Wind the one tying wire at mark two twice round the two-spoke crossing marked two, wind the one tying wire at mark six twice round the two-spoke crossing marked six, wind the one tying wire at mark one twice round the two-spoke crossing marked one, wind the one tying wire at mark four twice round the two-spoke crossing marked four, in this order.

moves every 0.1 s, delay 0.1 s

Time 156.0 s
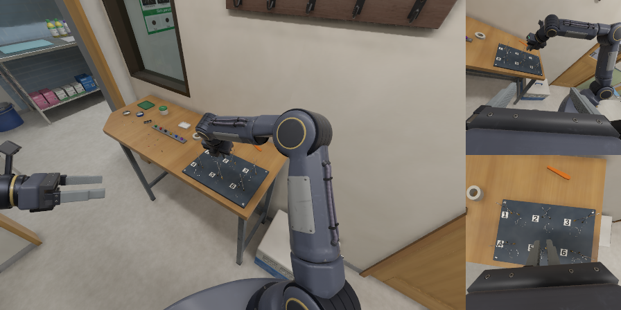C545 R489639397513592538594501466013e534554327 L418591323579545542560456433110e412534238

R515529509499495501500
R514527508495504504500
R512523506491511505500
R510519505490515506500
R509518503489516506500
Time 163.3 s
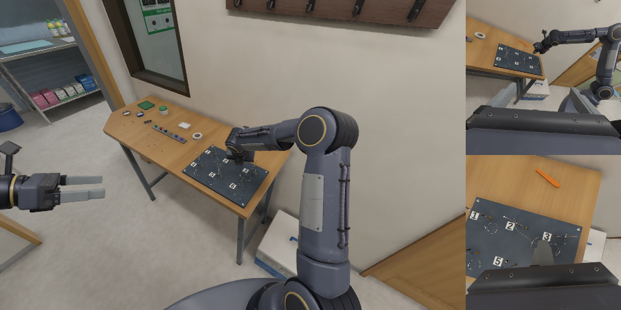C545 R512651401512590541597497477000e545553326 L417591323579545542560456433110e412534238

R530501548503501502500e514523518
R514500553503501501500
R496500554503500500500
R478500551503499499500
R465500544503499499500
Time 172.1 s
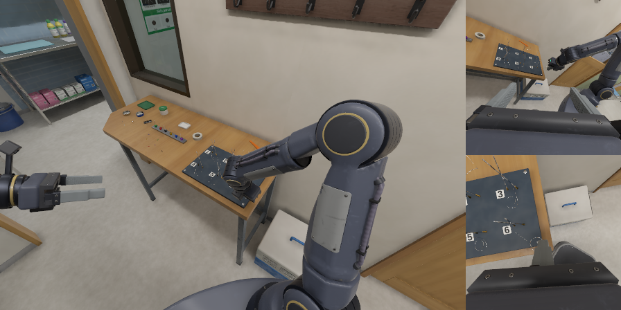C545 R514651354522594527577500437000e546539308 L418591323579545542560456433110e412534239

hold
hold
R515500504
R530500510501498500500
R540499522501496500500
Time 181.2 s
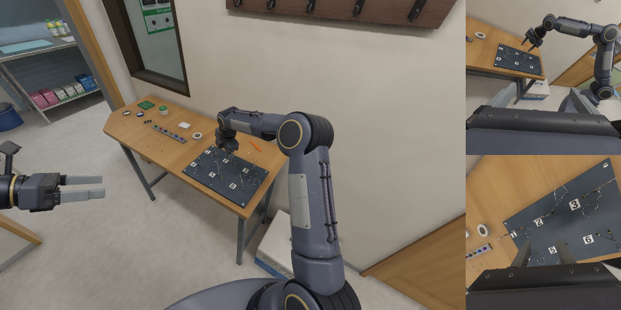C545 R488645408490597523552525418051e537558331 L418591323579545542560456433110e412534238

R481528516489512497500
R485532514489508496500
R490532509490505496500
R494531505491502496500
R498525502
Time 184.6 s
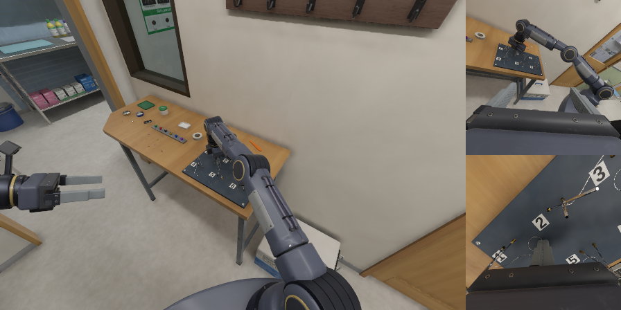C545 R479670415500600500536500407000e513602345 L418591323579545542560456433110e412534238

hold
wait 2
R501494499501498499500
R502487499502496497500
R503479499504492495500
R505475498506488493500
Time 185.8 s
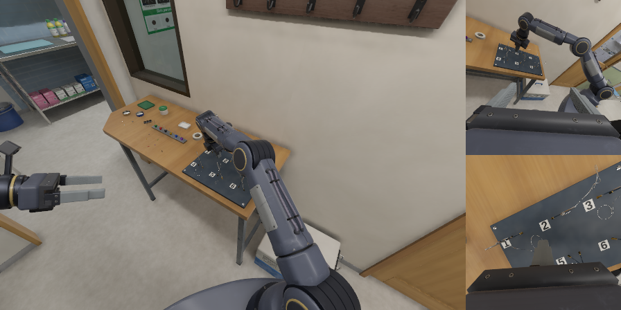C545 R482657415515597516561503421000e513584340 L418591323579545542560456433110e412534238

R508489498507486491500
R508489498507486491500e503480491
R508490498507487492500
R508492499506488493500
R507494498505490494500
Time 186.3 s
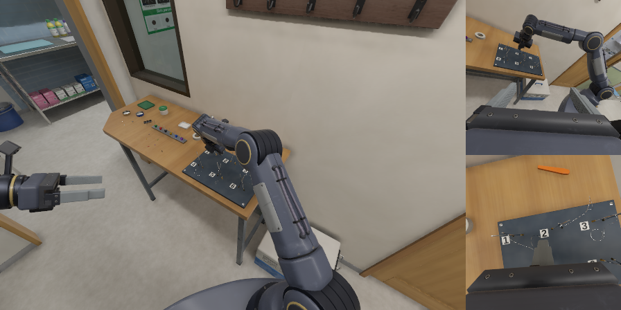C545 R486652415524591533579502438000e514573335 L418591323579545542560456433110e412534238

R505496499503494496500
hold
hold
R501500499
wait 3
R501500499
hold
hold
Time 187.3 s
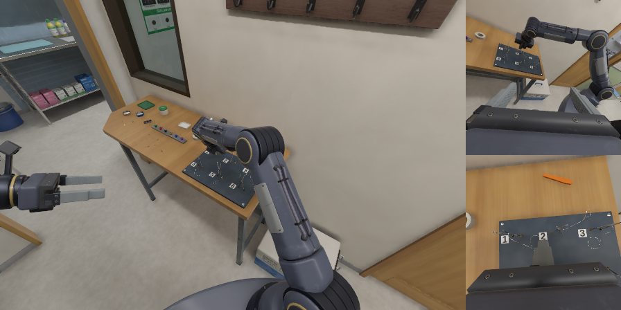C545 R487651415526589538583500444000e515569333 L418591323579545542560456433110e412534238

hold
R507500505500495500500
R512501512500489500500
R517501520500484500500
R518499524501482500500
R518499526501481500500
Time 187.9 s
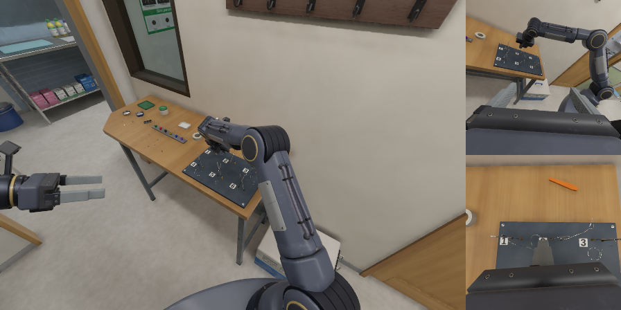C545 R491652419521589541590500456000e519569335 L418591323579545542560456433110e412534238

R516499528500480501500
R510499531500480501500
R504499535501480500500
R496499536502480500500
R491499537504480500500
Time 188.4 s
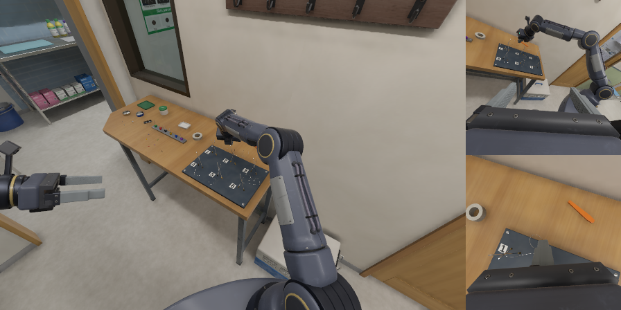C545 R496651435505589546599500489000e529577341 L417591323579545542560456433110e412534238

R485498534508482500500
R480497531512484501500
R474496526515486502500
R469496521516487503500
R457496511514489504500
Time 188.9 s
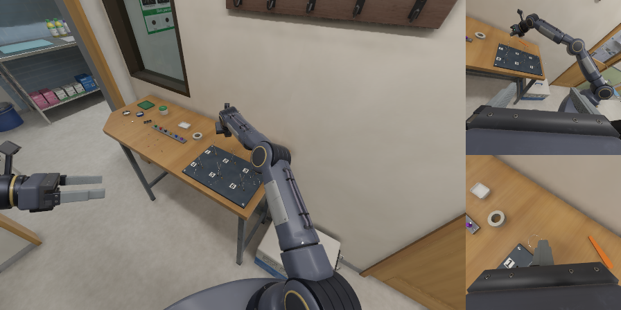C545 R490651451490583555599500517000e526593347 L418591323579545542560456433110e412534238

R447496500512490504500
R442497488507493502500
R448498480503498499500
R454499470499503495500
R466500464497507491500
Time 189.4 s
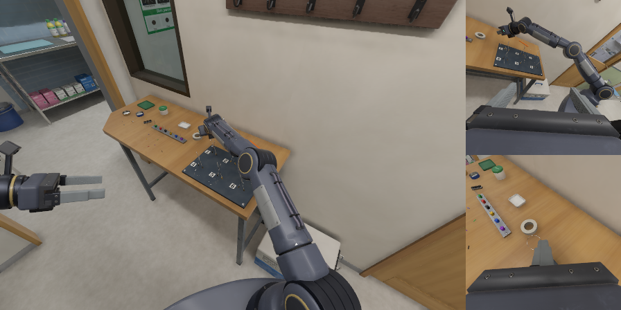C545 R463650451477571567595499533000e515596344 L418591322579545542560456433110e412534238

R477500462496509487500
R489500465497511485500
R498500467498512484500
R505500469499512484500
R515501471498511483500
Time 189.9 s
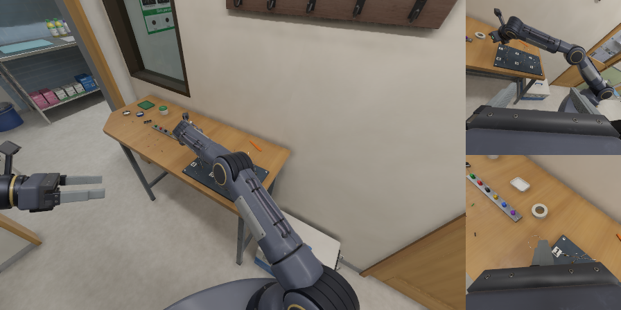C545 R452650434504576565596479518000e498593335 L418591323579545542560456433110e412534238

R523501473495509484500e493498494
R530501475492504491500
R534501476489499499500
R533500479490495507500
R528500482491492513500
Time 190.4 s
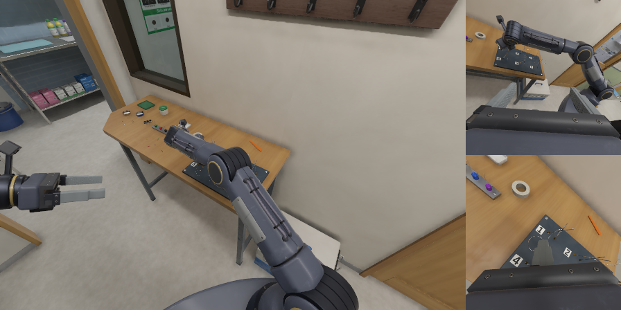C545 R463651421526578556592462511000e499583332 L418591323579545542560456433110e412534238

R526500487492491517500
R528500493493491517500
R534500502494492516500
R541500512494492515500
R541501526496494511500
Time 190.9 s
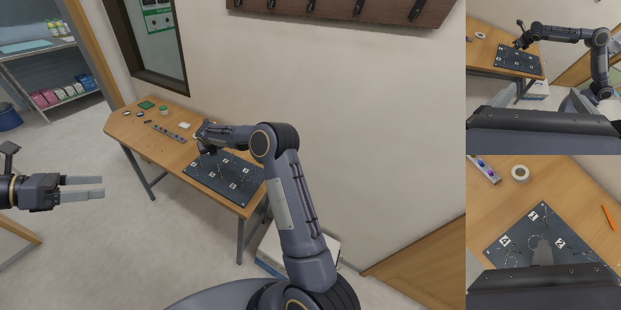C545 R477651416496588547595489528000e526566335 L418591323579545542560456433110e412534238

R538501538498497506500
R526502541
R513501536
R505500523
R502499508
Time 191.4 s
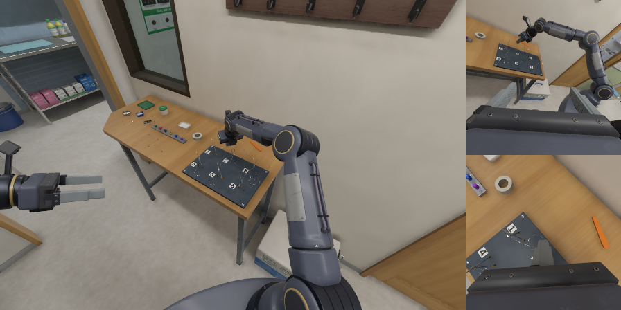C545 R492652433485589543594500534000e539577343 L418591323579545542560456433110e412534238

hold
hold
hold
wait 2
R499499500
hold
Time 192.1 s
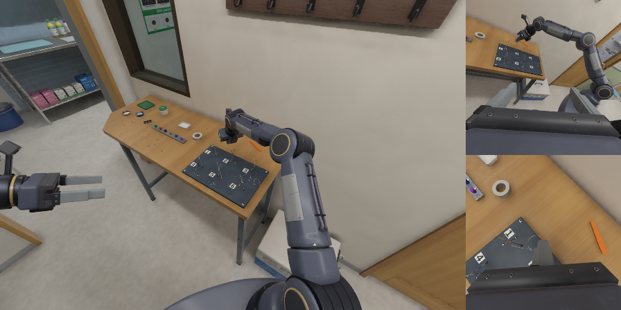C545 R493652436485589543594500534000e538579344 L418591323579545542560456433110e412534238

hold
hold
R497499514502500501500
R491499528504500502500
R478500535508500503500
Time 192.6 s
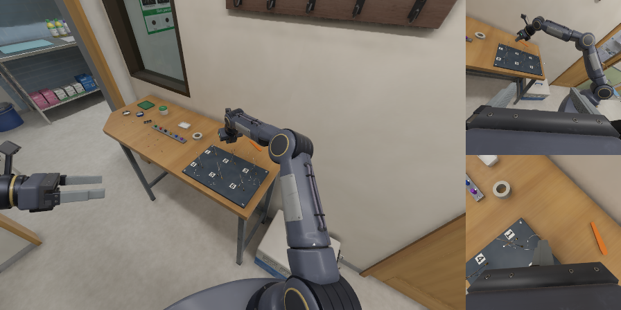C545 R492652438484588544594500534000e536582345 L418591323579545542560456433110e412534238

R466498534514500505500
R454497524517500506500
R447497512515500505500
R446498493509500502500
R448500479503501499500
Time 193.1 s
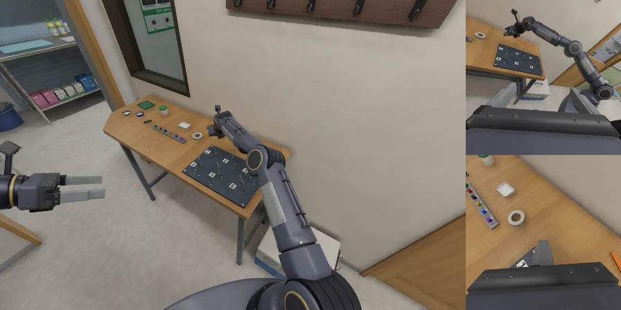C545 R477652452479578559594500534000e521597346 L418591323579545542560456433110e412534238

R462499468498505493500
R472501461495508488500
R486500463496510485500
R495501468498511484500
R503500473500512484500
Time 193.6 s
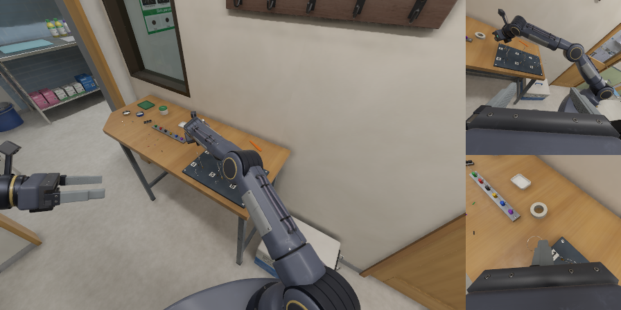C545 R456652439491579561596490527000e504593339 L418591323579545542560456433110e412534238

R507500475502513485500
R513499476502514486500
R519501475500514488500e488502494
R524500478494511497500
R528500482490506506500
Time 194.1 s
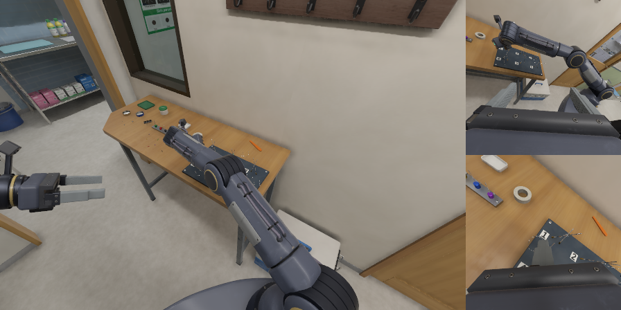C545 R459653425528576559593463503000e494593333 L418591323579545542560456433110e412534238

R527499487491502514500
R525500491493500518500
R526500495495501520500
R530500500497503519500
R538499509499508515500
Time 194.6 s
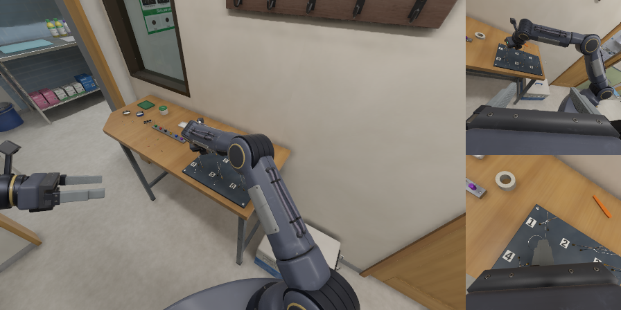C545 R471653420515587548598481502000e513574336 L418591323579545542560456433110e412534238

R544499518500512509500
R538500526500511504500
R525500526500507501500
R512500517
R505499506
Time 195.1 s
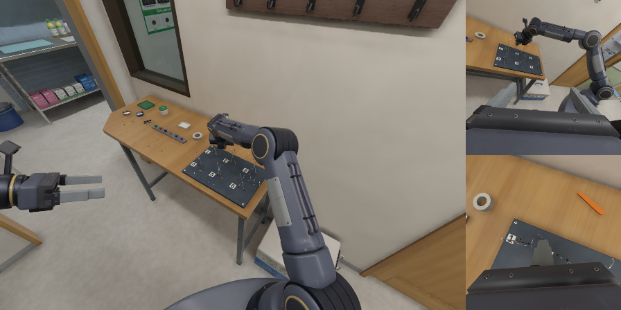C545 R489653429506589545599500487000e525574339 L418591323579545542560456433110e412534238

hold
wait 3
R500499499500500500534
hold
hold
hold
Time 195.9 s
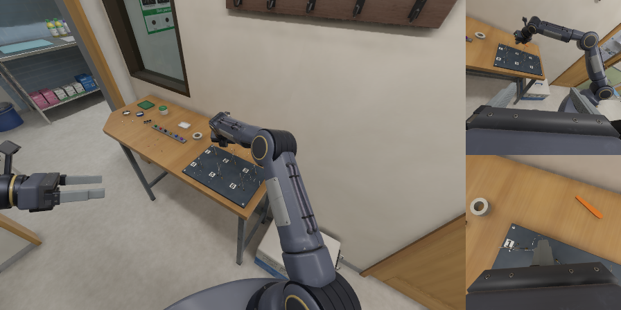C545 R490653431507589545599500486000e525576340 L418591323579545542560456433110e412534238

hold
hold
hold
hold
R501495498
R501487496
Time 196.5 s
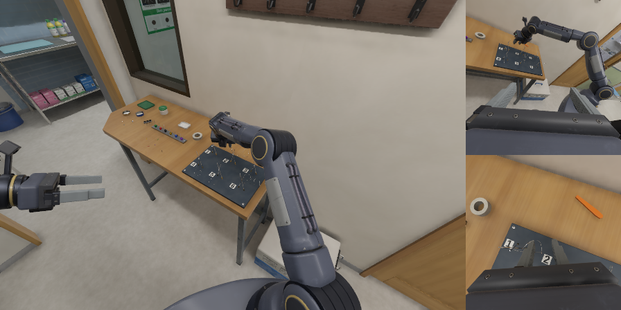C545 R490653431507589545599500486034e525576340 L418591323579545542560456433110e412534238

R500475496
R500465497
R500468498
R501482499
hold
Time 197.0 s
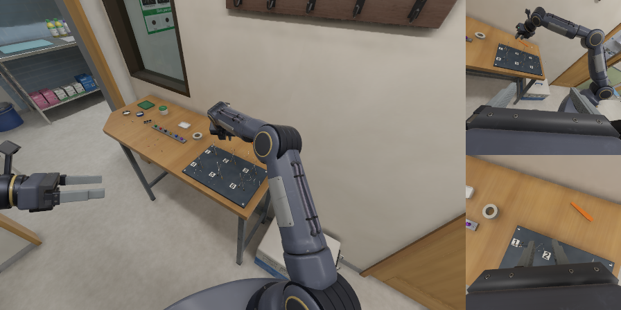C545 R490641430507589545599500486034e526570338 L418591323579545542560456433110e412534238

hold
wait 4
R502499499
hold
hold
hold
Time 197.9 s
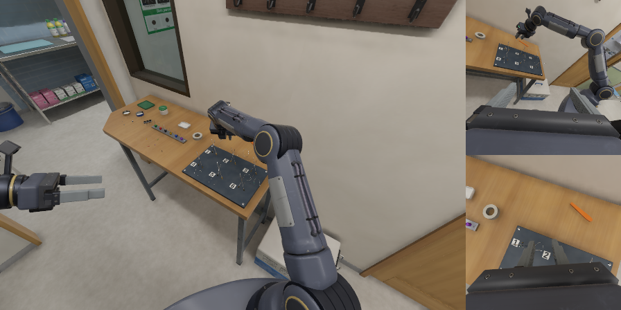C545 R490640430507589545599500486034e526570337 L418591323579545542560456433110e412534238

R497496494500503503479
R492493490500506507500
R488491485498507511500
R485492482496507515500
R484494480495507516500
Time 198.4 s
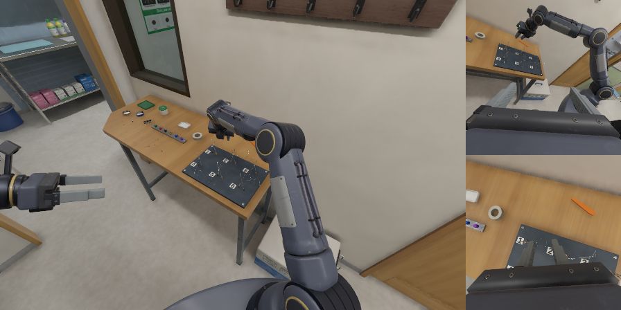C545 R487638426502590544598508480029e527567336 L418591323579545542560456433110e412534238

R483497479495507517500e516492498
R480500476494507517500
R479502475494508515500
R475506471493509511500
R474509470491510506500
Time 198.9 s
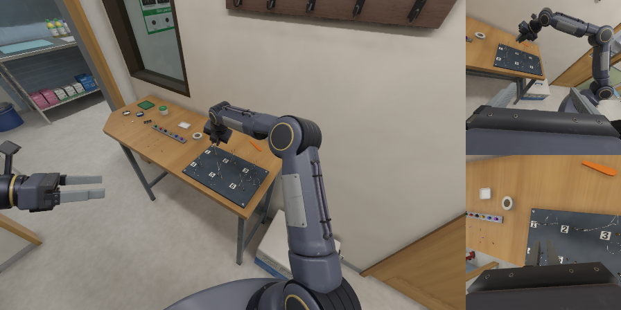C545 R478638416482591537588532465013e534562333 L418591323579545542560456433110e412534238

R475513472489511501500
R477518475487512497500
R481522478486511495500
R484527480486511494500
R487533483486509493500
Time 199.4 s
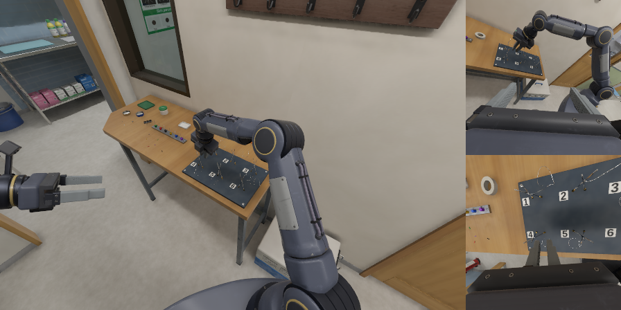C545 R466644404485596524580526445013e523565334 L418591323579545542560456433110e412534238

R489537486487506492500
R494537491489503493500
R497531495492501495500
R500524498
R500520499499500499500
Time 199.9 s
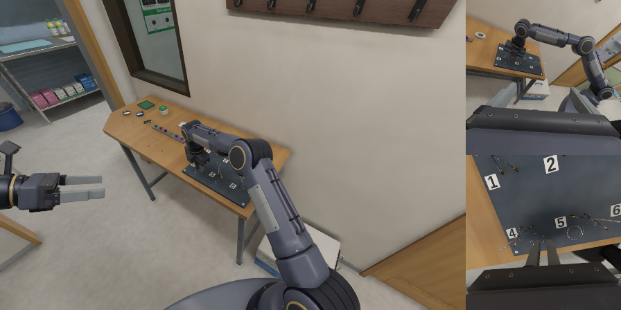C545 R460662397499600503574503433013e510582338 L418591323579545542560456433110e412534238

R501514500
R501509500
R502505499
hold
hold
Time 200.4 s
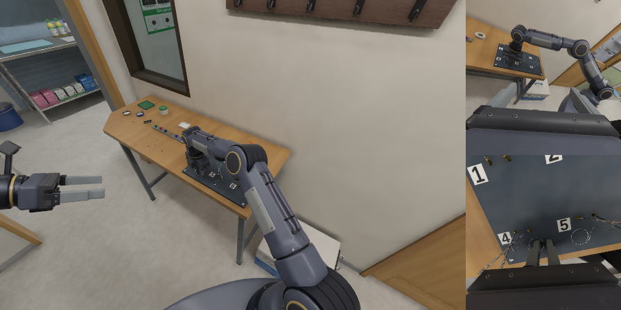C545 R460670397501600501574500433013e508587339 L418591323579545542560456433110e412534238

R501502499500500500487
hold
hold
hold
R501501499
R502495499501499499500
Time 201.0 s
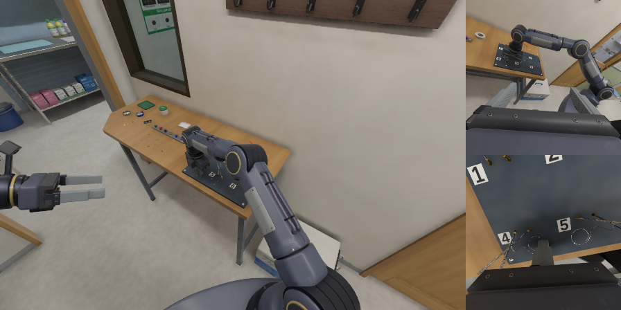C545 R460670397500600501574500433000e508587339 L418591323579545542560456433110e412534238

R502487498502499498500
R503476495506499495500
R504470491510499492500e497469485
R506470488513498490500e495465481
R507475487513498489500e492469479
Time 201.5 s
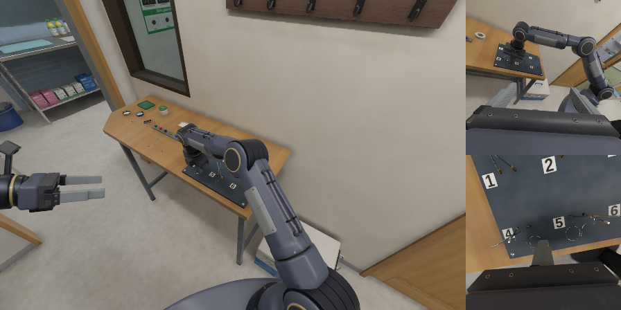C545 R461662395507599508575500434000e507579335 L418591323579545542560456433110e412534238

R507480486513498489500
R507484485513499489500
R508487485511499490500
R507490487509499492500
R505494492506499495500
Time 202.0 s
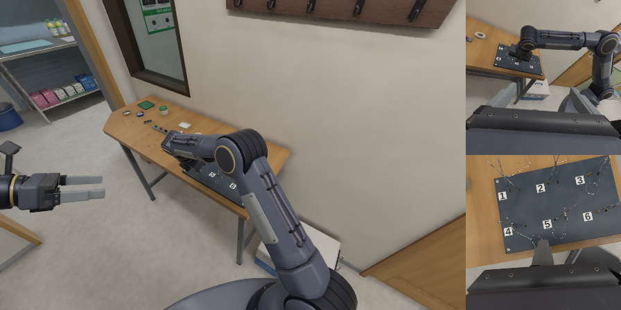C545 R464652388525592531577500436000e503564324 L418591323579545542560456433110e412534238

hold
R502499499
hold
R503499500499499500500
R511499503500495500500
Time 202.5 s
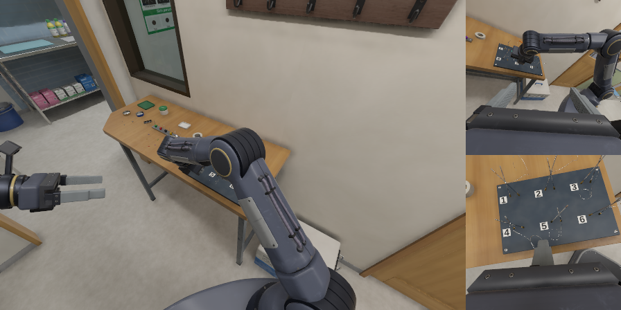C545 R465651386529589536578500437000e501562320 L418591323579545542560456433110e412534238

R520499509500490500500
R525498519500485500500
R526498528500481500500
R525498533500480500500
R523499535500480500500
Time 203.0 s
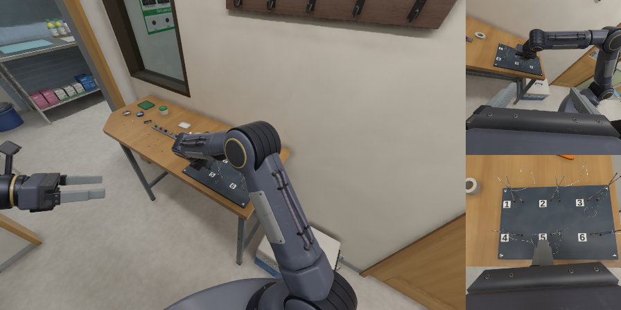C545 R474651394521589540589500454000e510559323 L418591323579545542560456433110e412534238

R522499537500480501500
R520499541500480501500
R505498545500481500500
R487499547501480500500
R468499544501481500500
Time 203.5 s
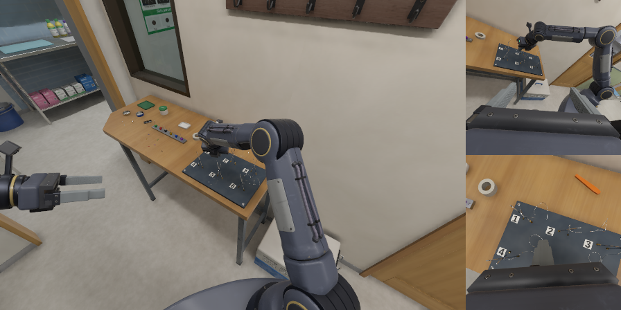C545 R482650414506589545599500487000e523564332 L417591323579545542560456433110e412534238

R457499537502483500500
R449498532506485501500
R448498526510489502500
R447497508511493501500
R445497489509496500500
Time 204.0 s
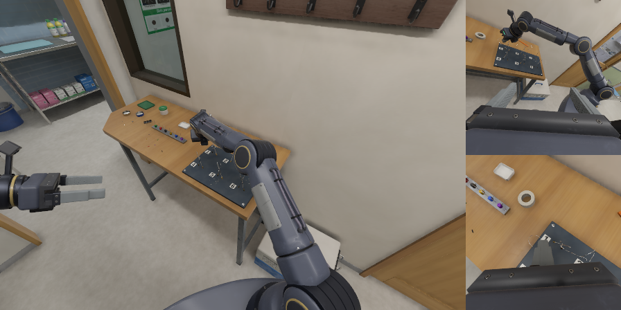C545 R462650433492586551599500515000e512586340 L418591323579545542560456433110e412534238

R449497474506499499500
R454498465503502498500
R464500457499504494500
R475499450496505492500
R491500443493505490500e486483483
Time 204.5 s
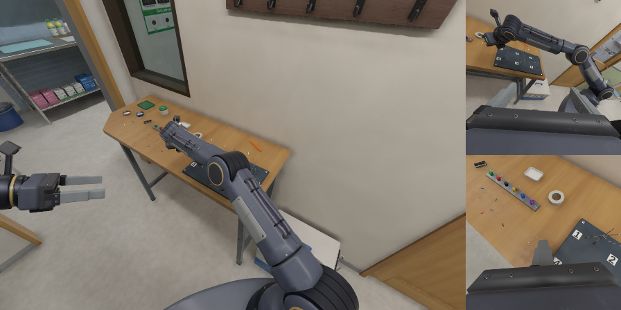C545 R437650421495582557599495516000e495589332 L418591323579545542560456433110e412534238

R508500443492505490500
R523500448493504492500
R534499457
R544499467498500500500
R551500476498498504500
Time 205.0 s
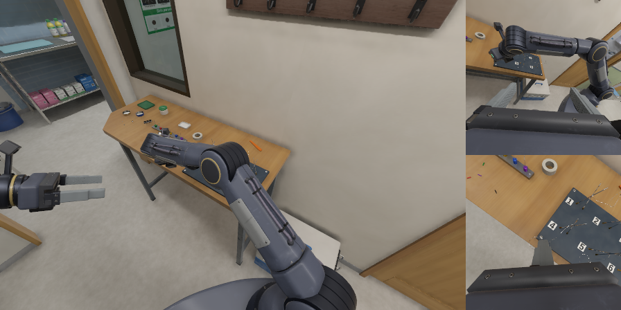C545 R441650395511587549598482510000e496572324 L418591323579545542560456433110e412534238

R556500489497497507500
R555501501497496509500
R551501516498496508500
R545501529498496507500
R538501540498497505500e538511523
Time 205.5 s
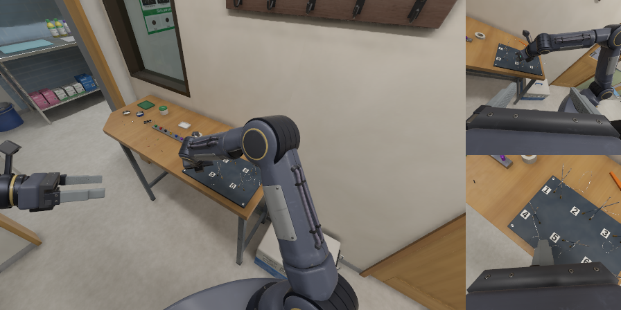C545 R467650392498589546599494516000e519555324 L418591323579545542560456433110e412534238

R533501547499498504500e531519525
R520501552e516529527
R503501553
R483500550
R467500542502500500500
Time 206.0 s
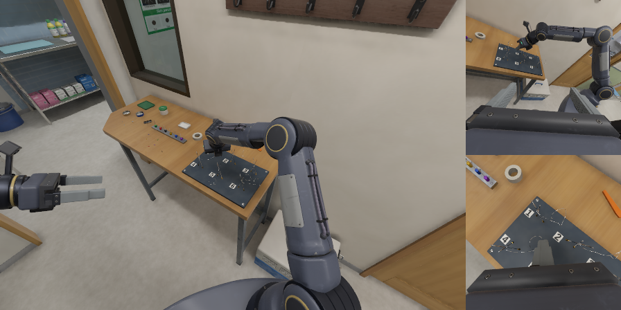C545 R480651413491589545598500519000e531566336 L417591323579545542560456433110e412534238

R454499533504500501500
R449499525506500501500
R445499511508500501500
R444499495509501501500
R448497477507502499500
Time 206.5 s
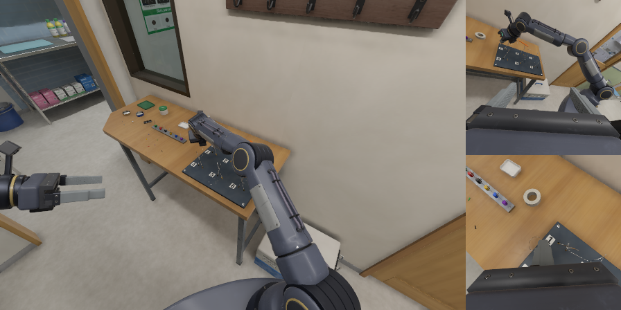C545 R458652432491586550598500519000e510589341 L418591323579545542560456433110e412534238

R455498464503502497500
R469500454498504494500
R483501447495506491500
R500500444494508489500
R517500445496510490500e500466484
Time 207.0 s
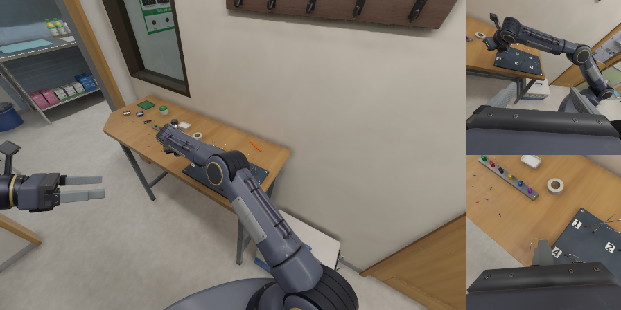C545 R438652414500586552599492513000e495587331 L418591323579545542560456433110e412534238

R535499455497510495500
R547500464498510501500
R555500480498510508500
R556500493498509511500
R556499510499508511500
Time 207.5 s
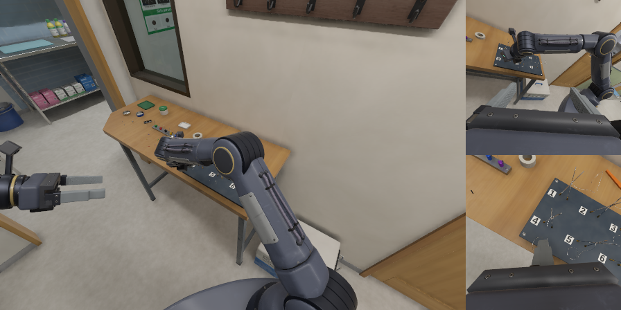C545 R455652394512588547599488497000e504565325 L418591323579545542560456433110e412534238

R551500522500507508500
R540500530500506505500
R526500530
R512499520500501500500
R505499508
